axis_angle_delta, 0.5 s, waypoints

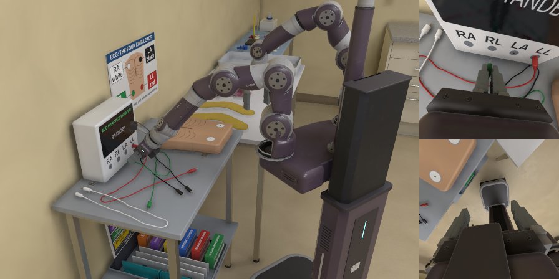R 348 34 198, 0 0 -100, 0 -100 0, 94. L 442 552 62, 55 43 -72, 62 -78 0, 11. Base. Camera -763 977 805, 74 -48 -47, -54 -84 -1

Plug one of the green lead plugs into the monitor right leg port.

right position: 0.0 0.0 0.0
left position: 0.9 0.7 0.0; rotation: 0.33 -0.94 0.04 0.3; gripper: 0.0
base: 0.0 0.0 0.0
